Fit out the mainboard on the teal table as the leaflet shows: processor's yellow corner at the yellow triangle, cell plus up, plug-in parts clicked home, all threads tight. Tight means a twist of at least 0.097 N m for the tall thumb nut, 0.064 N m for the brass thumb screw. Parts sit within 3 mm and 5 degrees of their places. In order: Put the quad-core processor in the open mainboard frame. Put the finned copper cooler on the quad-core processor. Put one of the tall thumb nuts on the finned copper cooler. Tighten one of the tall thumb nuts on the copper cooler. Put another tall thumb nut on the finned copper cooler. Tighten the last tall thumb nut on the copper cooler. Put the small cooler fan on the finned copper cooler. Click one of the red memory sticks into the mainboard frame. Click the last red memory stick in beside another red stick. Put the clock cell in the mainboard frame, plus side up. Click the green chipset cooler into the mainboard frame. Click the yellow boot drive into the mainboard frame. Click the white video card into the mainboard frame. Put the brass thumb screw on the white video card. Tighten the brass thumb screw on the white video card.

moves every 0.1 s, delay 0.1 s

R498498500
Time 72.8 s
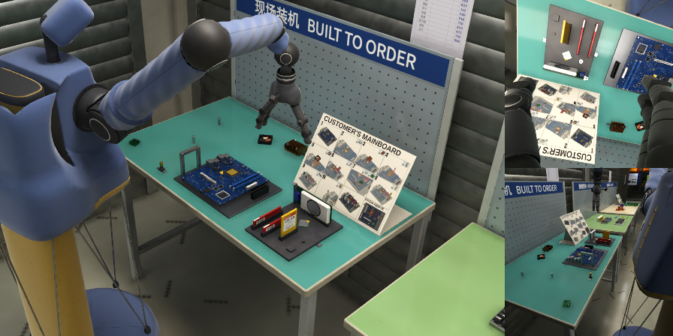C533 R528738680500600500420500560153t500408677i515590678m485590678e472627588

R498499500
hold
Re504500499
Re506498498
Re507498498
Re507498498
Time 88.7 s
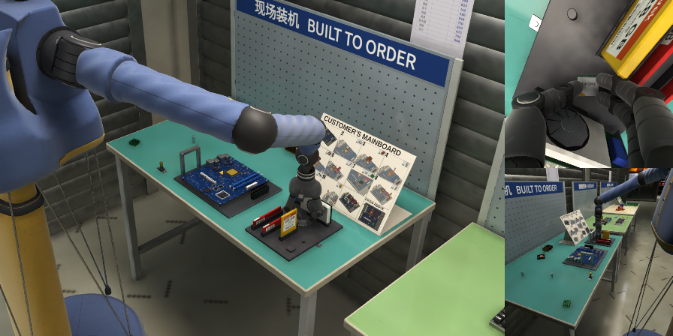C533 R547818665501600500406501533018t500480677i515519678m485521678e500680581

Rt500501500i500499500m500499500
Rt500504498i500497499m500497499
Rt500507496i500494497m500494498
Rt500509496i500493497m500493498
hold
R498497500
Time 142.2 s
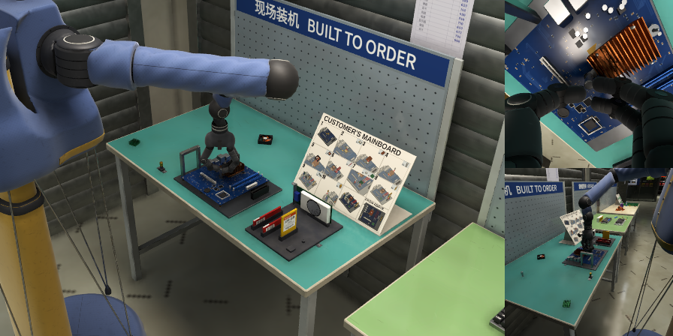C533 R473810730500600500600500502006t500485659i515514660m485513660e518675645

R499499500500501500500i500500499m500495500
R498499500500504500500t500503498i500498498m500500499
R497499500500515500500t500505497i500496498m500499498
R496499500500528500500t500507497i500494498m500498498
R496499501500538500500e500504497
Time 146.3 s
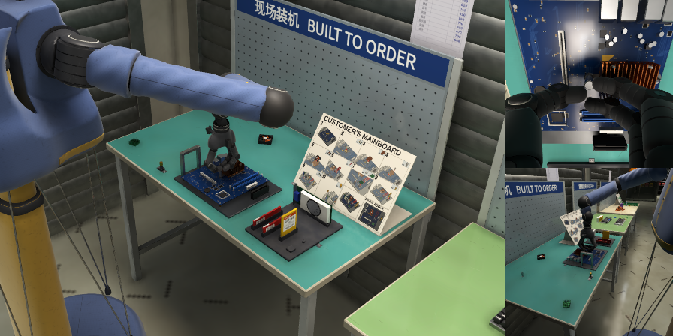C533 R474810731499600501578500563001t500486659i515514661m485505658e515693636

hold
R499498500500500500500
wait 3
R499499500500493499500t500505497i500492496
R500500500500486499500t500502499i500497498
R500500501500476499500t500499500i500501500m500501500
R500500501500465500500t500498500i500502500m500502500
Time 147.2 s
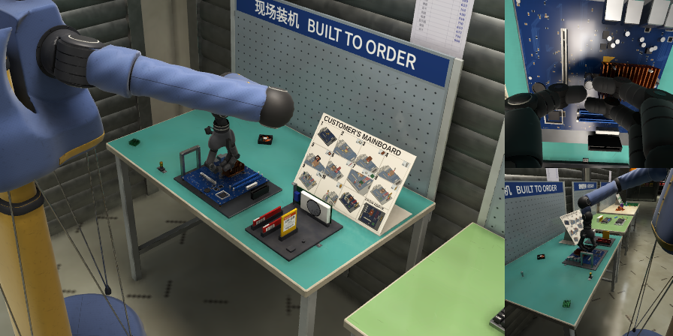C533 R474810731500600501572500570001t500486660i515514661m485505658e515693636

R499499502500457500500t500496500i500504500m500504500e501495503
R499498503500453499500t500495500i500505500m500505500
R498499503500452499500i500504499m500509501
R498499503500451499500t500498499i500501499m500508501e501496504
R498498503500451500500t500500499m500506502
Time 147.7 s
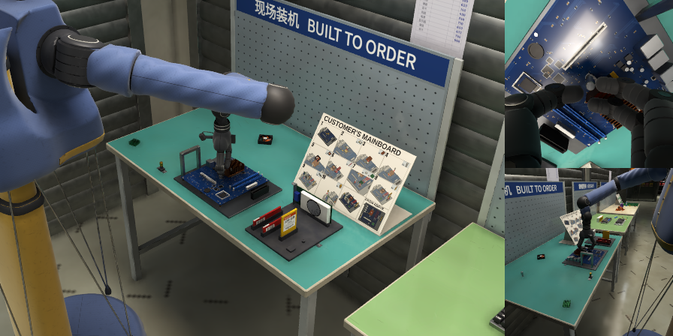C533 R475810732500600500502500600012t500481660i515519661m485511658e516691638

R497498503500452500500m500503501
R497499502501451500500m500502501e501495502
R497499502501451499500
R497498502500451499500
R495498501500451499500
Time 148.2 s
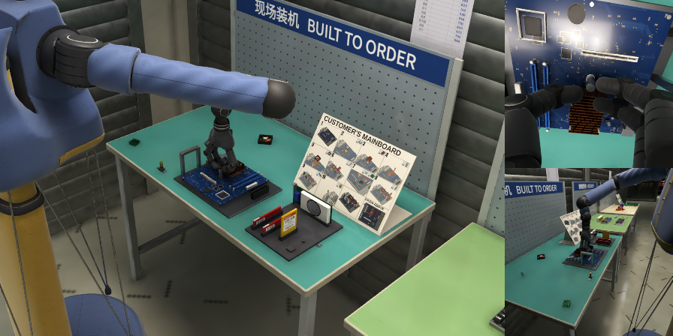C533 R474810733500600500422500563015t500481659i515518660m485517660e516689641

R495499501500451500500e501495503
R496499500500451500500e501494503
R496498500500451499500e501495503
R495498499501451499500e501494500
R495499499501451500500
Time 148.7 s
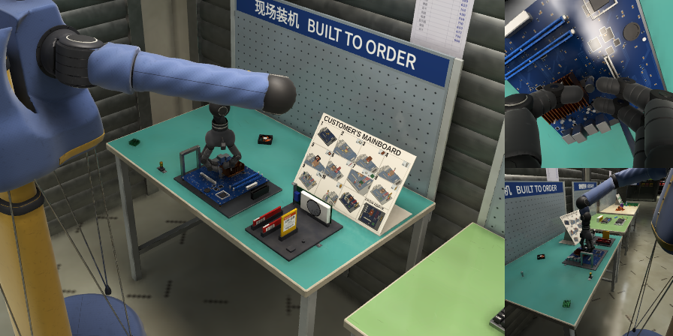C533 R473810734500600499403500477015t500481659i515518660m485517660e517686644

R496498498500452500500
R497499498500452499500
R497499498500452499500e501495500
R497499497500451500500
R498498497501451500500e500493497
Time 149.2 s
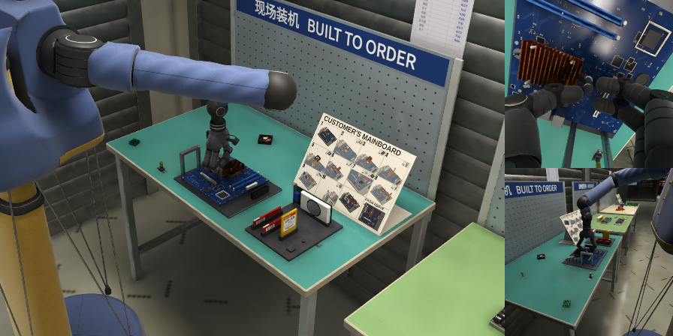C533 R471810733500600500458500409015t500481659i515518660m485517660e517684645

R499498497501451500500
R499498497501451499500
R499499496500451499500
R500499497500452500500e501492498
R500498498500453500500
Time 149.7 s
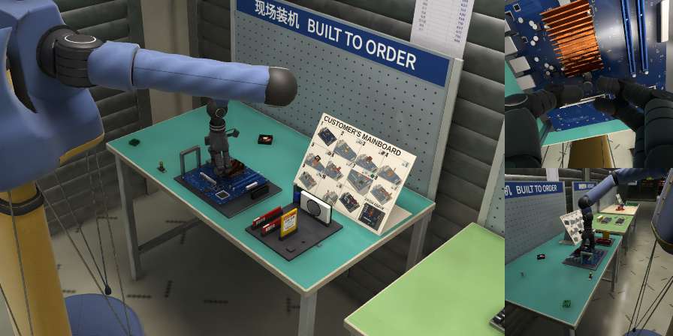C533 R471810731501600500547500412015t500481659i515518660m485517660e518681644

R501498499500453499500
R501499499501454499500
R501499499501456500500e500494497
R501498499500461500500
R501498500500471500500
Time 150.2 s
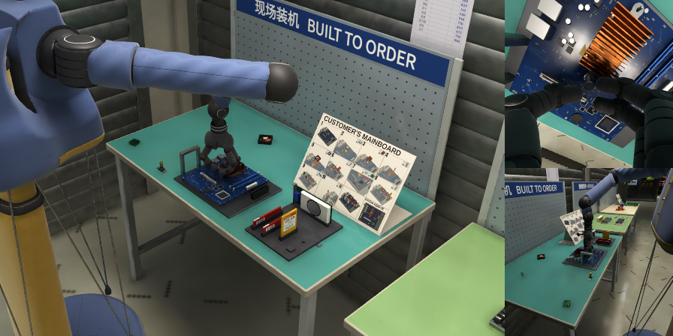C533 R472810730500600501598500478015t500481659i515518660m485517660e518677644

R499499500500484500500
hold
hold
R499499499500503500500t500502500i500498499m500499500
R499499499500504499500t500505500i500494499m500495500
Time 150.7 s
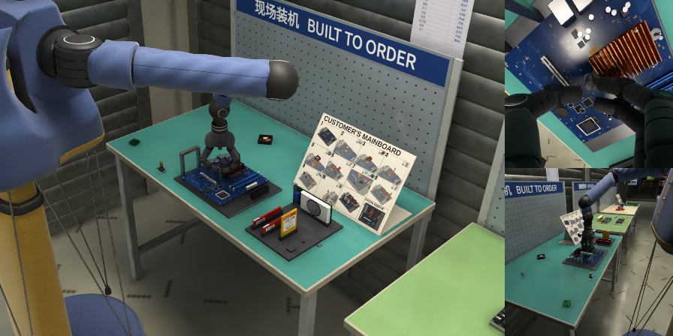C533 R473810730500600500600500506015t500481659i515518660m485517660e518676645

R499499500t500505500i500495500
R498499500499501500500t500504500i500495500m500495500
Rt500504500i500495500m500495500
R499499500500500500500t500498500i500499500m500495500
R499499500m500495500
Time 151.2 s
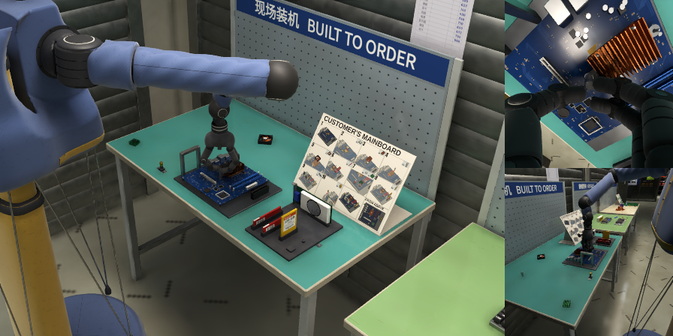C533 R473810730500600500600500502005t500486659i515514661m485511660e518676645

Rt500507495i500494496m500496497
R498499500500501500500t500515491i500488493m500492494
R498499500500504500500t500520487i500483490m500488491
R498499500500515500500t500517489i500484491m500492495
R498499500500528500500t500518487i500482489m500495497
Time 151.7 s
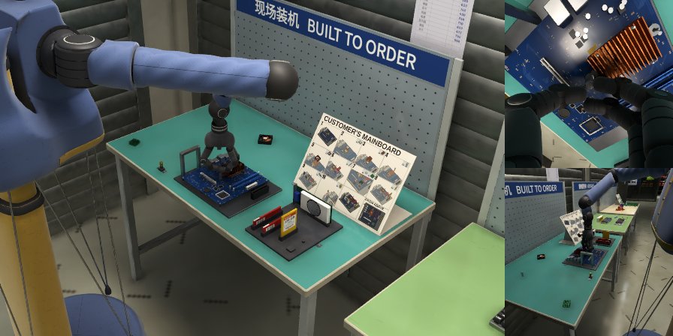C533 R473810730500600500600500500000t500486658i515515661m485501655e518676645

R498499501499538500500e500504499
R498499501499544500500t500520487i500479489m500494498
R498499502500547500500
R498499502500549500500e499506497
R499500502500549500500
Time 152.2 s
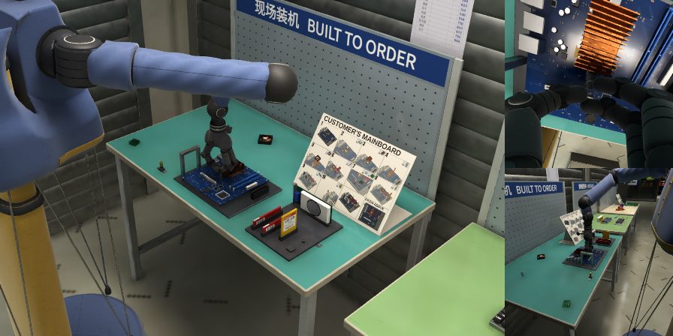C533 R471810731500600500578500437000t500487659i515515661m485499655e518679645

R500500502499549500500t500521485i500478487m500494496
R501500501499550500500
R501500501500550500500e499505497
R502500501500549500500
R502500500499550501500
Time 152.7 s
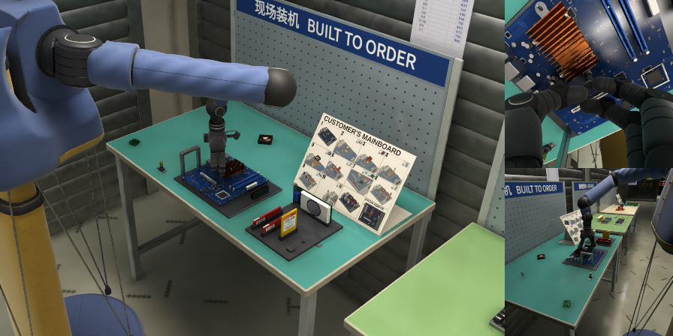C533 R471810733500600500499500400000t500487659i515514662m485499655e517682645

R503500500499550501500
R503500499499550500500e499506496
R503500498500550500500
R503500497500550500500e499504492
R503500496499550500500
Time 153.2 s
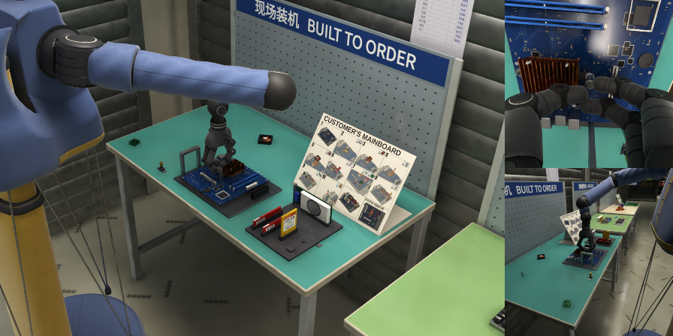C533 R472810734500600500420500440000t500487659i515515662m485499655e517685644

R503500496499550500500
R502500495499549500500
R501500495499549501500e499504493
R501500494500549501500e498504492
R500500494500550500500e499504490
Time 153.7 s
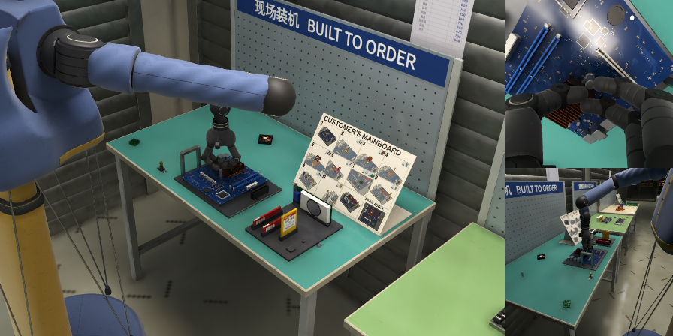C533 R474810735500600500404500526000t500487660i515515662m485499655e517688643

R500500494499550500500
R499500494499550500500
R498500494499548500500
R498500495500543500500e499503493
R497500496500536500500
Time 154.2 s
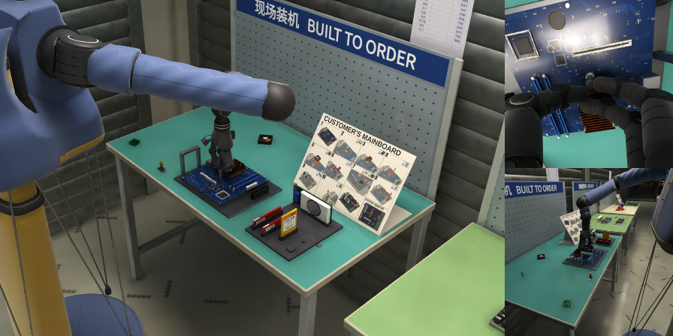C533 R475810733500600500461500592000t500488659i515515662m485499656e516690639

R497500497500523500500
hold
hold
R497500498499511500500
R497500498499522501500
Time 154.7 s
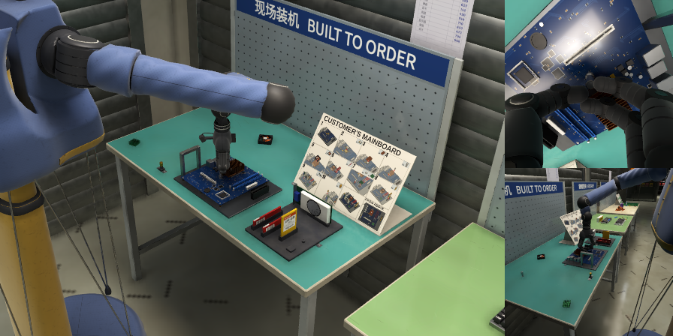C533 R475810732500600501495499600000t500488659i515515662m485499656e516691638

R497500498500527501500e501492500
R497500498500525500500e502488503
R497500499499516500500
R497500500499506500500
hold
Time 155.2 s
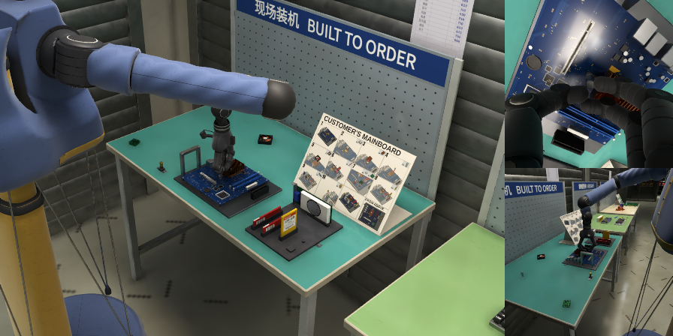C533 R475810731500600500533500594000t500488659i515515662m485499656e516688639

hold
R497500500500506500500
R497500499500512500500
R497500499500515500500
R497500499500514500500
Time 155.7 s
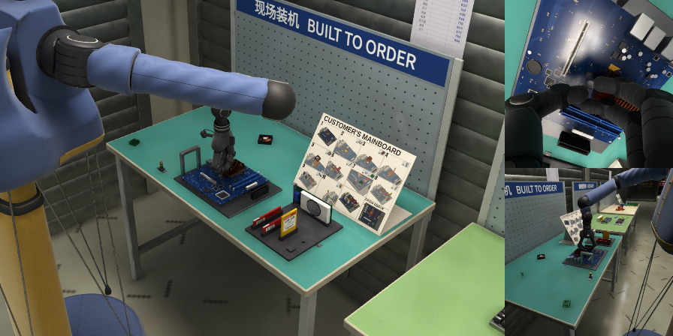C533 R475810731500600500542500591000t500488659i515515662m485499656e516689638

R498500500500509500500
hold
hold
R498499500t500515490i500482490m500495497
Rt500505497i500493497m500498499
R498498500t500499500i500501500m500501500
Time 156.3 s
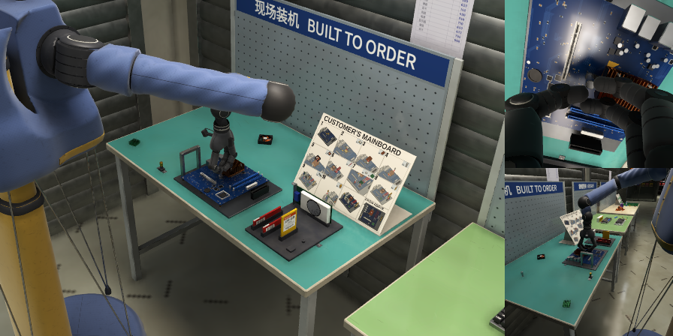C533 R475810731500600501553499585000t500488660i515515662m485499656e516689638

R498496501t500498500i500502500m500502500
R497491506499496500500t500496500i500504500m500504500
R498485514499491500500t500493499i500507499m500513501
R497486529500481499500t500490499i500510499m500519503e502493528
R494490543500472499500i500505498m500517503e503485546
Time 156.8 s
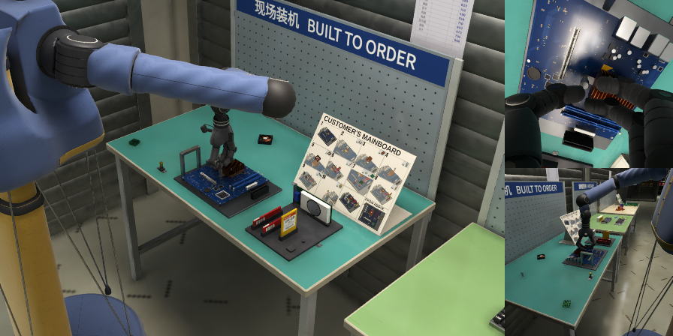C533 R474806735500600500545500589009t500482659i515520661m485507656e516688641

R494494551500467500500i500501499m500511503e501481557
R494496552500466500500e498487554
R494496554501464500500m500503501e495493551
R494497558501461499500e492495554
R494498561501459499500e488495559
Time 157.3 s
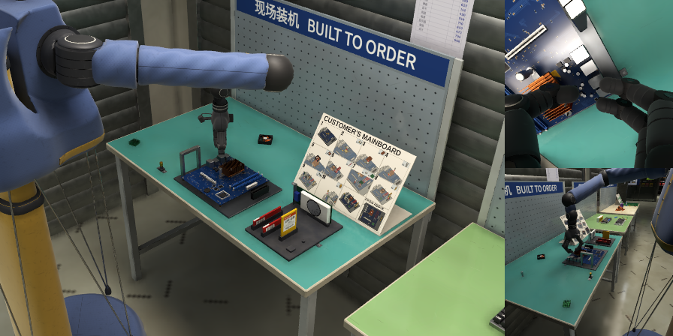C533 R472804763499600500483500598024t500476659i515523660m485522660e516681669

R493500563501458499500
R493500563501458499500
R493500563501458500500
R493500562501458500500e477492557
R493500563501458499500e473490558
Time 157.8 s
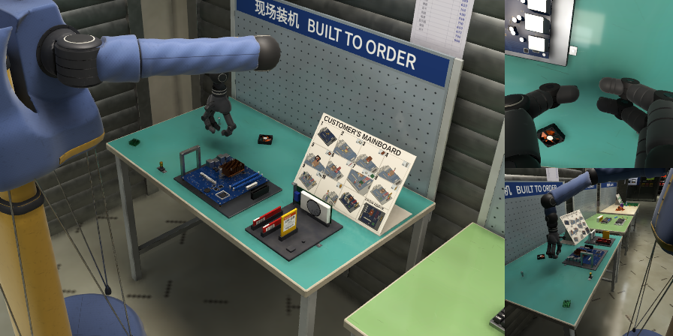C533 R469805797499600499418499558025t500476659i515523660m485522660e508678701

R493500562502459499500e470492558
R493501563502458499500e466492557
R494502561502459499500
R494501560502460499500
R494502555501463499500
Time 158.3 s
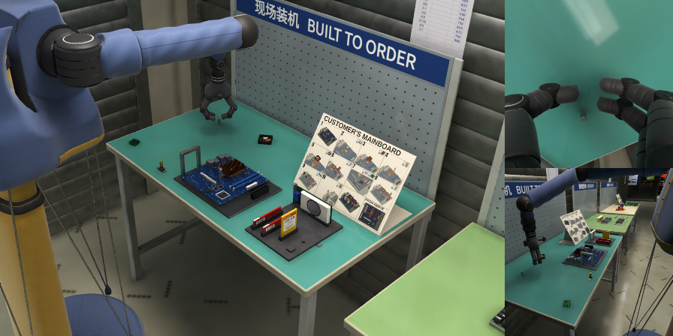C533 R467806831499600499401499484025t500476659i515523660m485522660e490673732

R495501547501468499500e461505541
R496501536502475499500
R497501525502482499500
R498500514501489499500
R498499506
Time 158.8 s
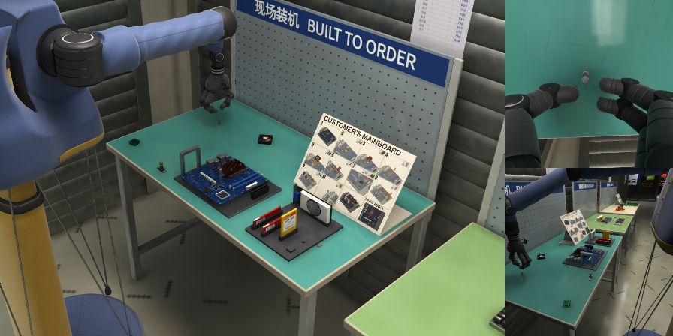C533 R465807852499600499420499440025t500476659i515523660m485522660e472673752

hold
hold
hold
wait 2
R499500499
hold
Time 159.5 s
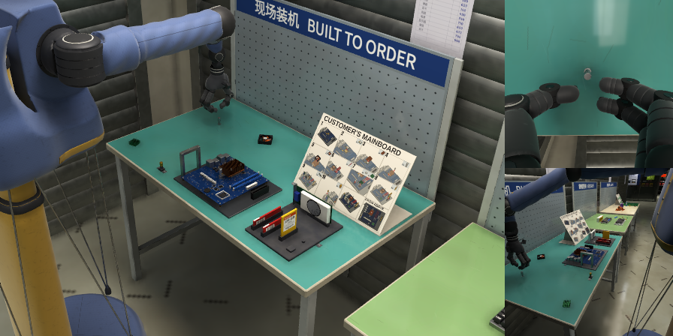C533 R465807852499600500421499438025t500476659i515523660m485522660e471673754

hold
hold
R498507501500499499500
R498515502
R498520502
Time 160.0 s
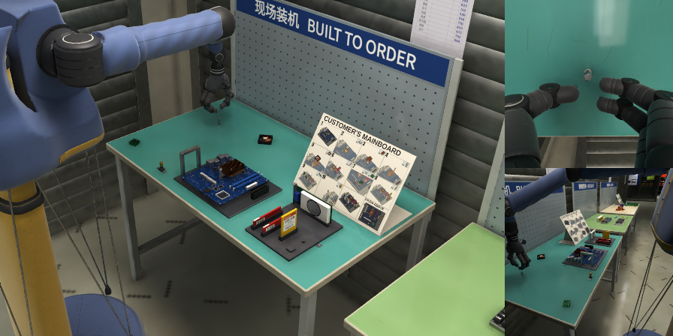C533 R465808853500600500422500438025t500476659i515523660m485522660e470674754

R499518501
R498515500
R499510500501500499500
R499505500
R498501499
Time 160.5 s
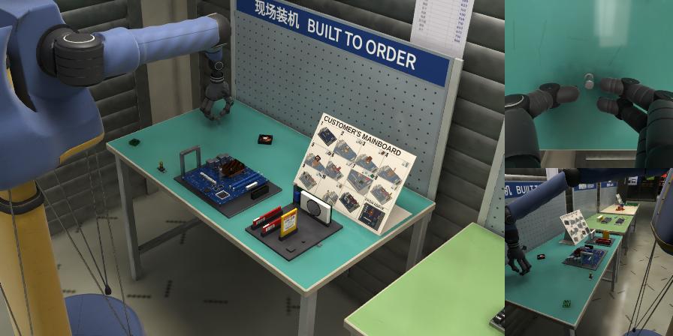C533 R465818853500600500422500438025t500476659i515523660m485522660e467681756

hold
hold
Rt500505500i500496500m500496500
Rt500506500i500495500m500495500
Ri500495500
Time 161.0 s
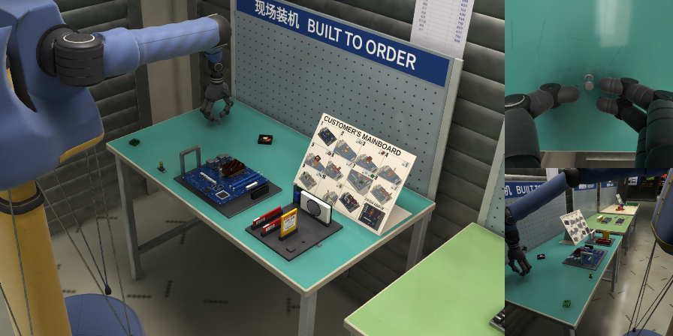C533 R465818853501600500422501437021t500478659i515521660m485521660e467681756

Rt500503500i500495500m500495500
Rt500503500i500495500m500495500
Rt500503500i500495500m500495500
Rt500504500i500495500m500495500
Rt500504500i500495500m500495500
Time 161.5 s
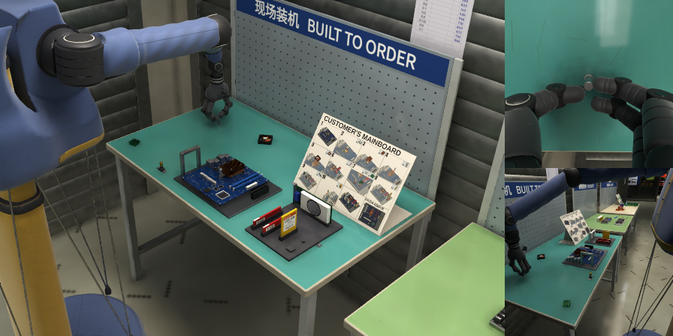C533 R465818853501600500422501437008t500484659i515514660m485513660e467681756

Rt500499500i500499500m500495500
Rt500500499m500499500
Rt500502498i500497498m500500499
Rt500504498m500500499
hold
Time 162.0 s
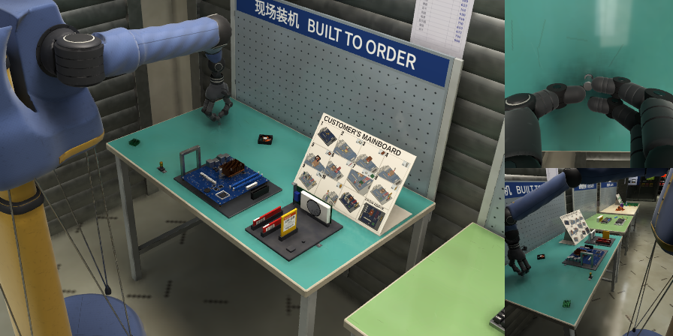C533 R465818853501600500422501438005t500484659i515513661m485509659e467681756

Ri500496498
Rm500499500
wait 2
R501492492500495500500
R504485483500489500500
R508484470500481500500
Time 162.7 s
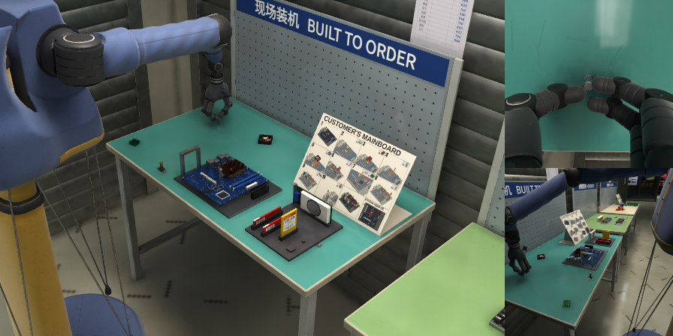C533 R465818852500600500424500435004t500485659i515513661m485508659e469680755

R510487457500474500500
R513489447500468500500e533469468
R515489443500464500500
R516490441499462500500e532475462
R516490439499461500500e534483455
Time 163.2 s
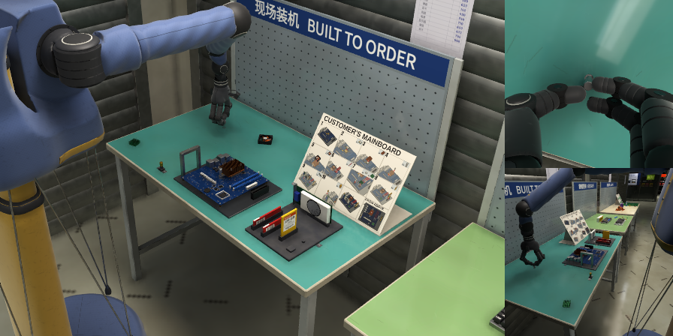C533 R472811829501600501464502407004t500485659i515513661m485508659e486663739

R516491439499461501500e530483456
R516492439499461501500e525477458
R517492439499461500500e521474460
R516491440500462500500e517475463
R516492439499461500500e515475463
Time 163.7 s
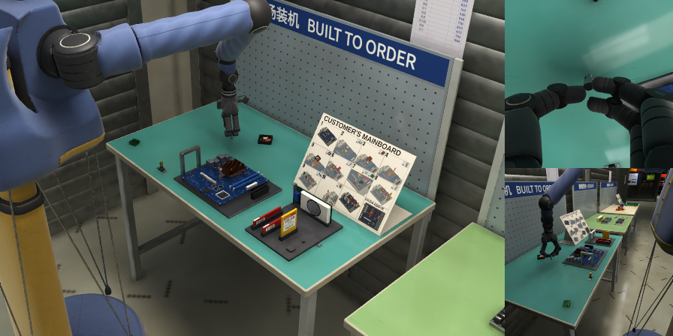C533 R481808797501600501535501406004t500485659i515513661m485508659e501650715

R516493440499461500500e513476463
R516494441500463500500e512477461
R515494443500464500500e511482461
R513496450499468500500e514497457
R511497459499473500500e516511454
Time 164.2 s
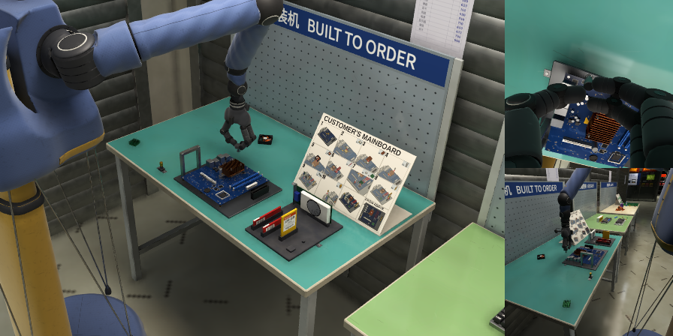C533 R490804764500600501588500452004t500485659i515513661m485508659e508636693

R509499469499480500500e514516459
R505501479500486500500e510517469
R502501489e505513484
R500499497499498500500e502506495
hold
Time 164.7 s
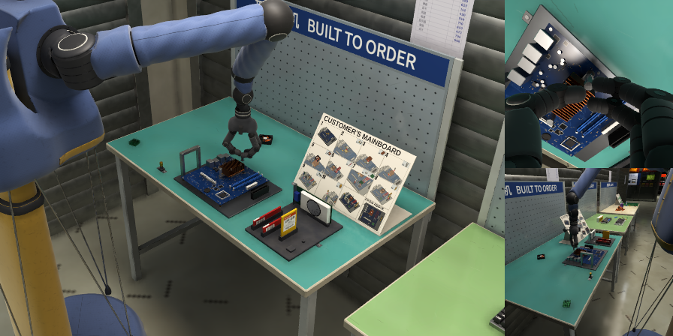C533 R494805749499600501599501484004t500485659i515513661m485508659e514642674

hold
hold
R500501500e502508497
R501502500e503513494
R501503500500500499500e503514494
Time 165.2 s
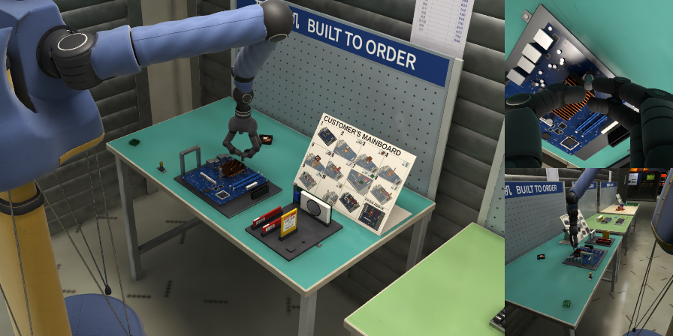C533 R494805749499600500599501484004t500485659i515513661m485508659e515643674

R499503500e503514494
R498503500e503515494
R498504500e503516494
R499504500e503515493
R499503501e503514492
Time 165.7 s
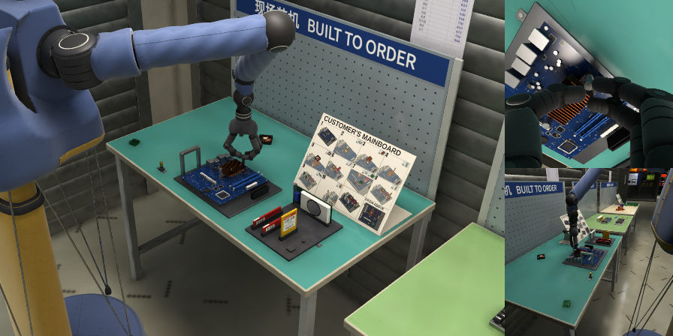C533 R495808749500600500599500484004t500485659i515513661m485508659e516650671

R499503500e502515494
R499503500e502515493
R498504499e502515493
R499503500e502512493
R499498500e500497501
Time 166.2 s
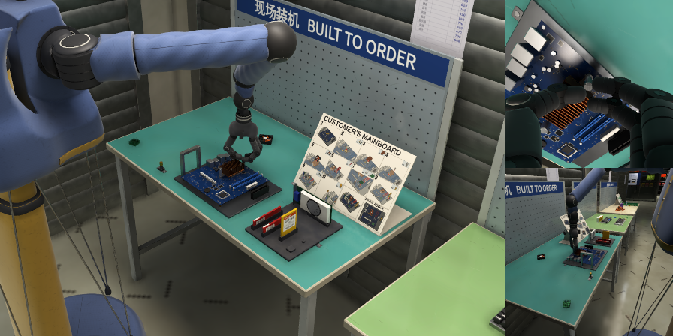C533 R495810749500600500599500484004t500485659i515513661m485508659e517656667

hold
hold
hold
hold
hold
R498499500500512500500t500505497i500494497m500499499e502518490
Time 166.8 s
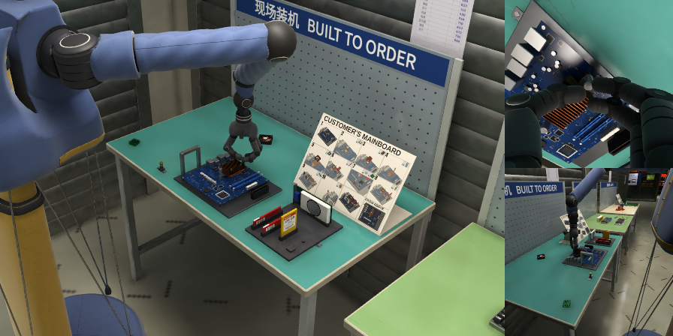C533 R495810749500600500599500484004t500484659i515513660m485508659e517655668

R498499501500525500500e503525485
R497499501500536500500t500506497m500498499
R497499502500545500500
R497499502499549500500
R498499503499550500500
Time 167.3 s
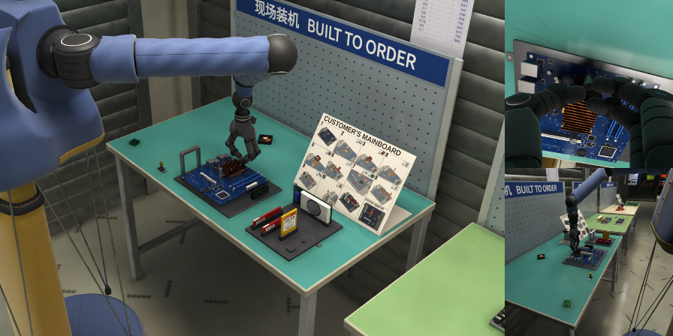C533 R493810750500600500573500432003t500484659i515513660m485507658e518664663

R499499503500550500500e500512497
R500499503500550500500
R500499503500549500500
R501499503500550500500e500511496
R501499502500550500500
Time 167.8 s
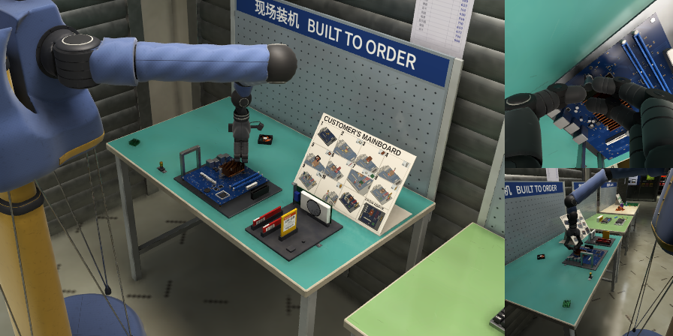C533 R493810752500600500491500400003t500485659i515513661m485506658e518670661

R502499502499550501500
R502499501499550501500e500511495
R502499501500551500500
R502499501500550500500
R501499501500549500500e499511497
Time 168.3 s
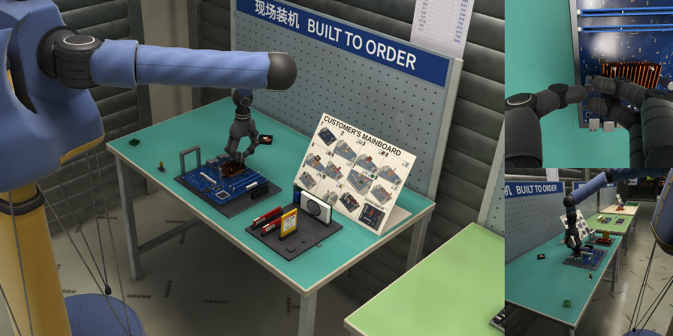C533 R494810753500600500415500448002t500486659i515513661m485506658e518675659

R501500500499547500500e500502499
R501500500500544500500
R501499500500545500500e500506496
R502499500500547500500
R502499500500549501500
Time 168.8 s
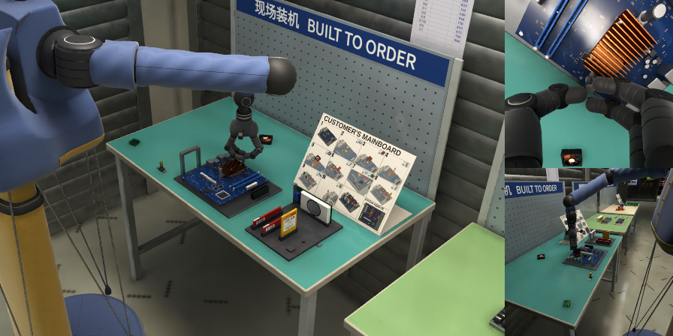C533 R495810753500600500405500531001t500486658i515514661m485506658e518678657

R502499500500550501500e499510493
R502499499500550500500
R502499499499549500500
R502499499499549500500t500503498e499510495
R502499499500550500500
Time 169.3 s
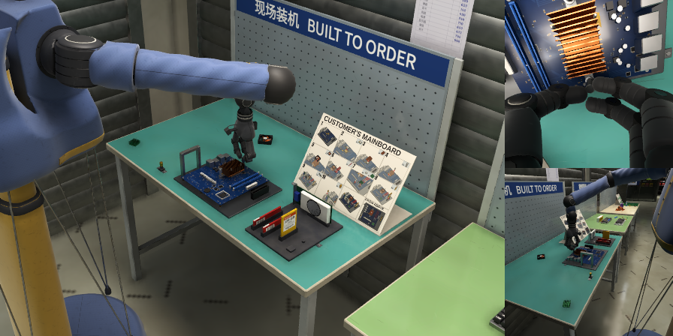C533 R496810752499600500466500594001t500486658i515514661m485506658e517684654

R502499498500549500500e499508493
R502499497500549500500
R501499497500549500500
R501498497500549500500e499507494
R501497497499542500500
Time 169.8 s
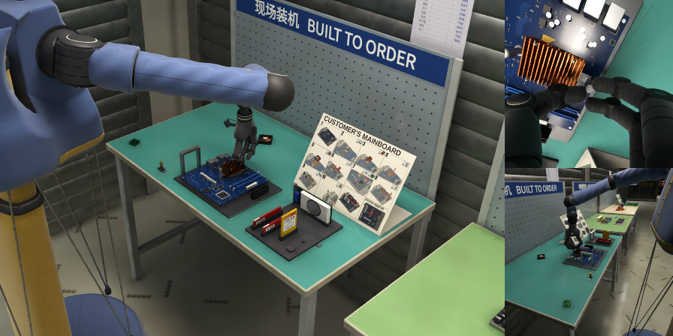C533 R495810751500600500554500584002t500486658i515513661m485506658e516688651

R501497497499532500500
R501497498500518500500
hold
hold
R499498500500500500500
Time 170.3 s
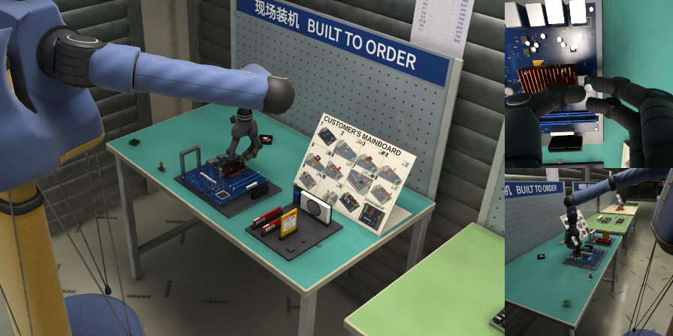C533 R495810750500600500582500557003t500484659i515512661m485506658e516690650

hold
hold
hold
R499498499
R499498500500500500500
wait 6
